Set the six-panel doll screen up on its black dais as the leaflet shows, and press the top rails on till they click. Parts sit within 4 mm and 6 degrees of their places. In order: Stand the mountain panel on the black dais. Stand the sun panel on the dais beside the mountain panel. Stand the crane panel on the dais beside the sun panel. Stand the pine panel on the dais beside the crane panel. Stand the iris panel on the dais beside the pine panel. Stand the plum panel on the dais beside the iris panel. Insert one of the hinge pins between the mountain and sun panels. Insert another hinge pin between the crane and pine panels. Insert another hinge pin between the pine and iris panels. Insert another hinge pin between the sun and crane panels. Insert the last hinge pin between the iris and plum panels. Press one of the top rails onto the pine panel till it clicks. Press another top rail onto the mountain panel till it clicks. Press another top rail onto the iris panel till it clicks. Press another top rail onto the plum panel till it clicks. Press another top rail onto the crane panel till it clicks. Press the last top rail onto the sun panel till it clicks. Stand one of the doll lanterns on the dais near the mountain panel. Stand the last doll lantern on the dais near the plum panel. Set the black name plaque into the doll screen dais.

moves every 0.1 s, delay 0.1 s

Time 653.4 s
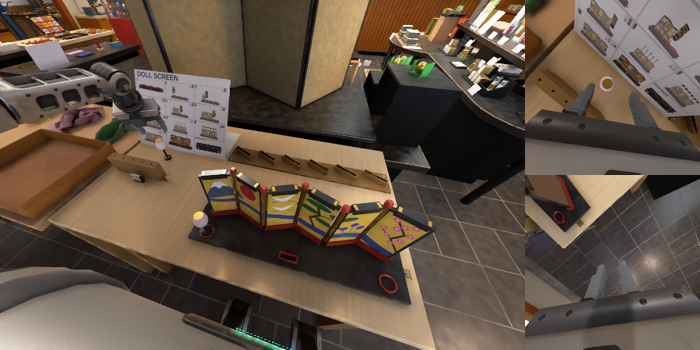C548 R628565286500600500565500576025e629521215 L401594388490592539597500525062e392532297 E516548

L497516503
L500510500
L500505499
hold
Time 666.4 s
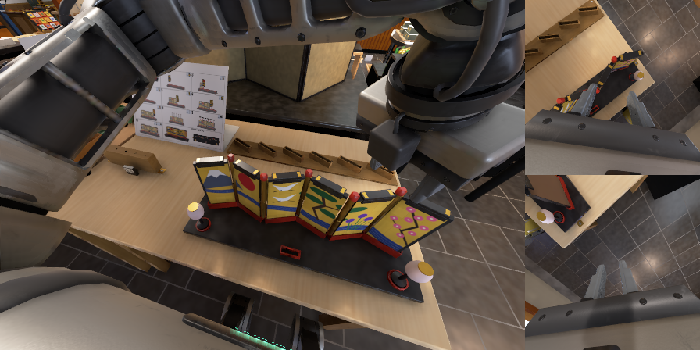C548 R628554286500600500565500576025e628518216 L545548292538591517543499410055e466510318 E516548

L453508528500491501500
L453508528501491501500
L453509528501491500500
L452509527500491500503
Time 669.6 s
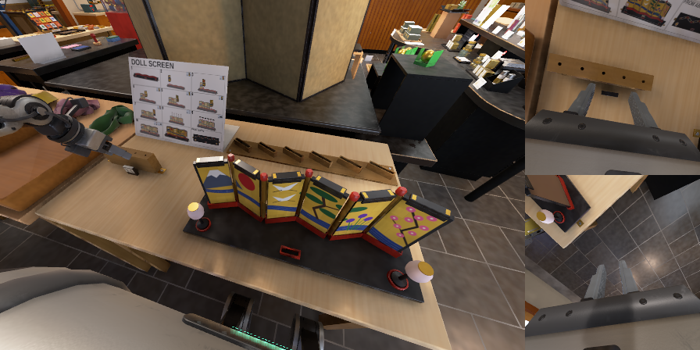C548 R628554286500600500565500576025e628517216 L386598358513590542596500472061e375530264 E516548

L501513500
L500506500
L500502500
hold
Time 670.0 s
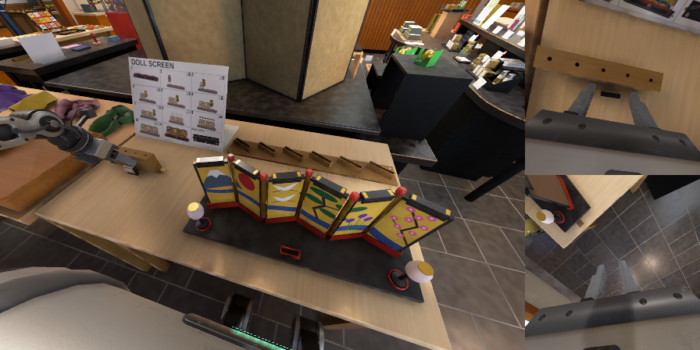C548 R628554286500600500565500576025e628517216 L386603358513590542596500472061e376530266 E516548

hold
hold
L500507499500498500500
L499514499500497500500
L500516499500498501500
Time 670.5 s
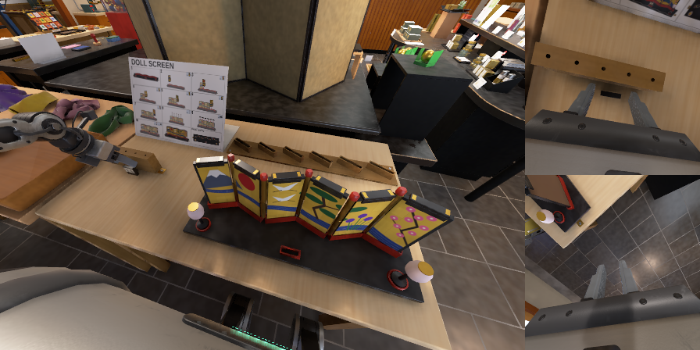C548 R628554286500600500565500576025e628517216 L386606357512590542597500474061e376530267 E516548

L500515499
L500513500500499500500
L499512500
hold
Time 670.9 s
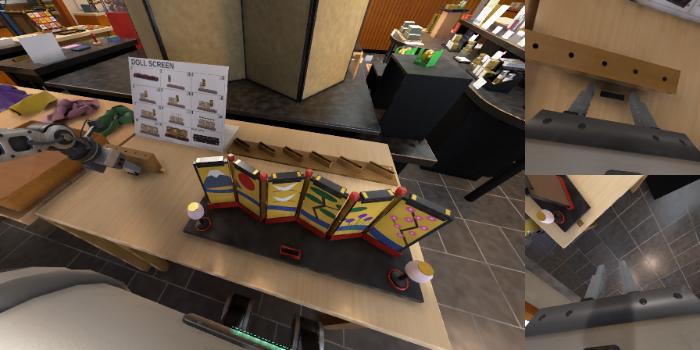C548 R628554286500600500565500576025e628517216 L386611357510590543597500475061e376531268 E516548

L501502500
hold
L500500500500500500460
L500500500500500500460
L500500500500500500460
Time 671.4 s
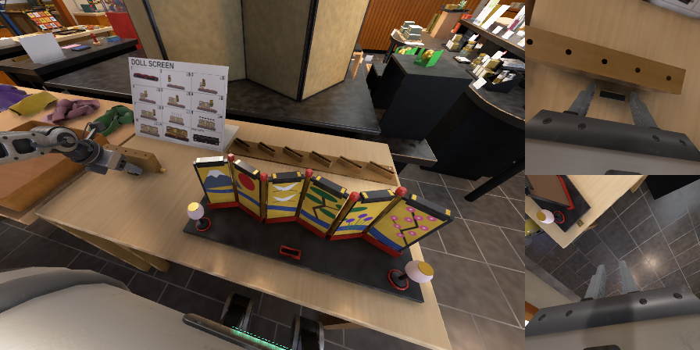C548 R628554286500600500565500576025e628517216 L386612357511590543597500475039e376531269 E516548

L500501500500500500490
L500501500500500500490
L500501500500500500490
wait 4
L500489500
L500475500
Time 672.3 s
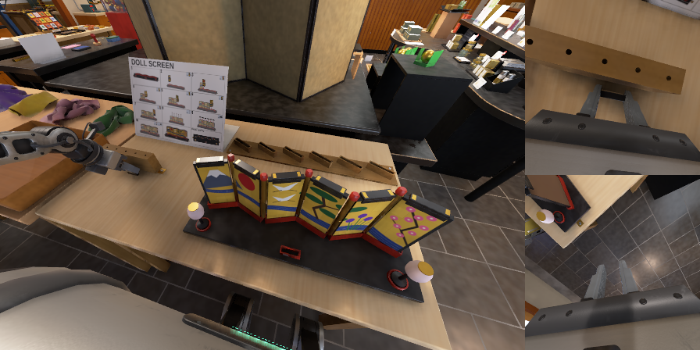C548 R628554286500600499565500576025e628517216 L386611357511590542597500475039e376531268 E516548

L500460500
L501452500e496498487
L506449499e496500488
L514451498e498500492
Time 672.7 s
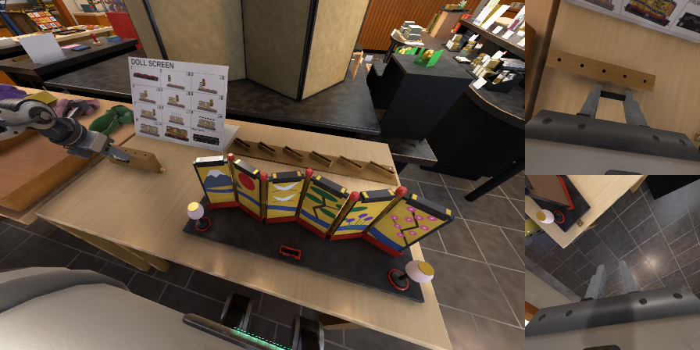C548 R628554286500600499565500576025e628517216 L387591357510590543597500475039e375529263 E516548

L526457496500501500500e499499496
L537466494
L544474492
L547481492
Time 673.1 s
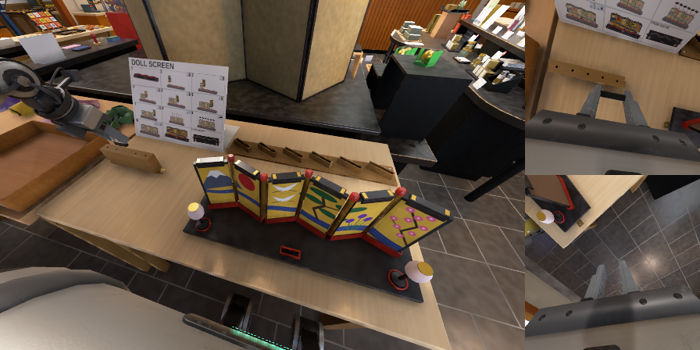C548 R628555286500600500565500576025e628517216 L402576354510590543597501475039e375530262 E516548

L544486493
L540490493
L542490491
L547489488
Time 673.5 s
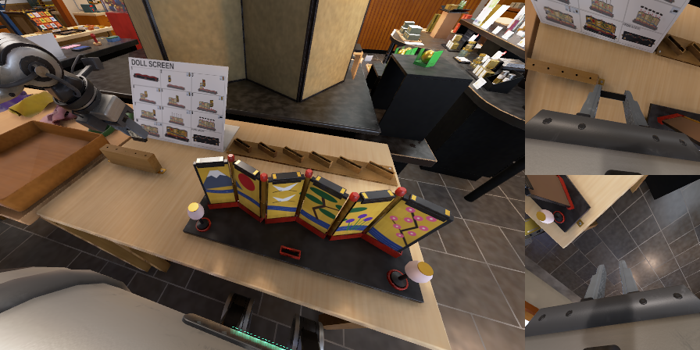C548 R628555286500600500565500576025e628517216 L421570351511590543597501475039e376530267 E516548

L550488486
L550488485
L549488483499501499500
L548488481
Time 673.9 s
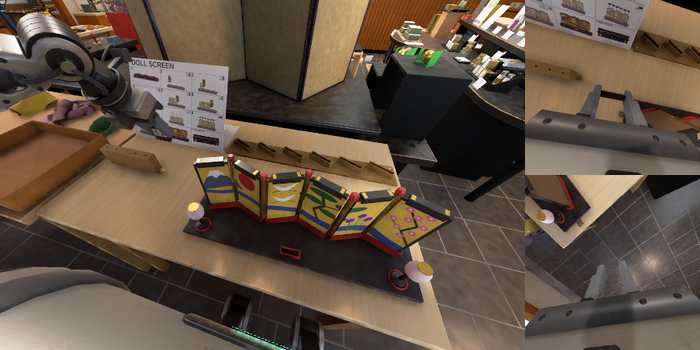C548 R628555286500600500565500576025e628517216 L442565344511590542597500474039e380530278 E516548

L548488478
L547488477e521495535
L546487476e525492537
L545488474e531489538
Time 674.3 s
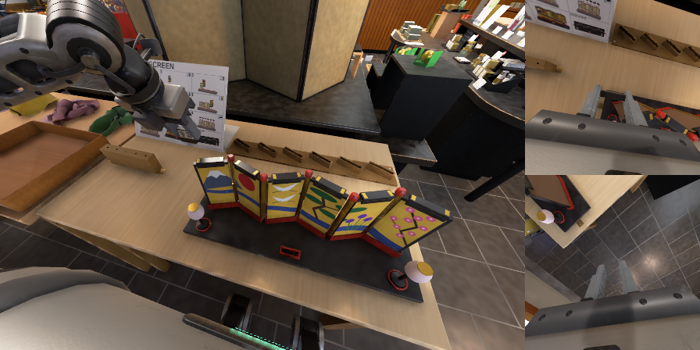C547 R628555286500600500565500576025e628517216 L463560334511590542597500474039e389528294 E516548

L544488471e534487537
L543488470
L542488469
L540488468500501500500
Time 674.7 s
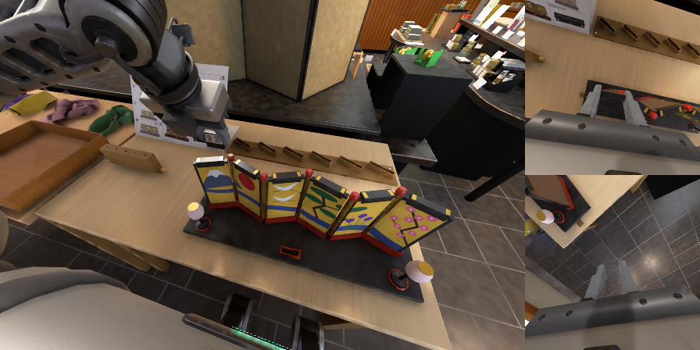C548 R628554286500600500565500576025e628517216 L479555323511590542597500474039e401523306 E516548

L536489469e545472520
L533490471e541466512
L533490471e542461505
L534491469e547466503
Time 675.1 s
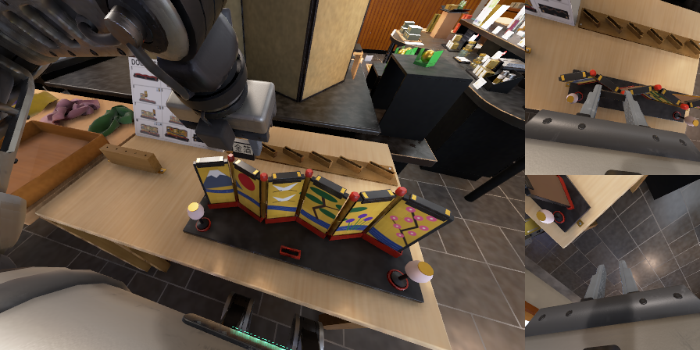C548 R628554286500600500565500576025e628517216 L497549308511590542596501473039e426507316 E516548

L536494466e553474502
L538499464e558480500
L536508467e556487497
L530519472e549496497
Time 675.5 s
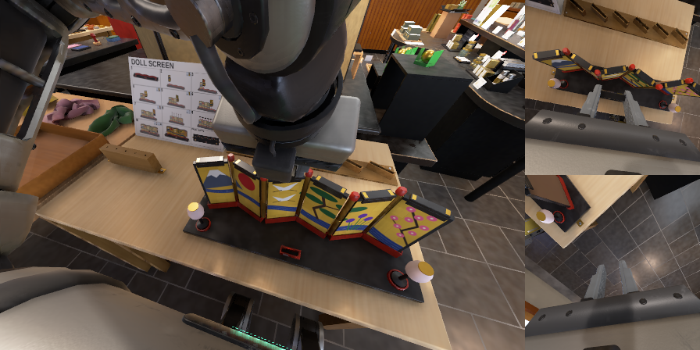C548 R628554286500600499565500576025e628517216 L511548295511590542596501473039e444499316 E516548

L519534482e535507501
L509545491
L502551497
L500553499
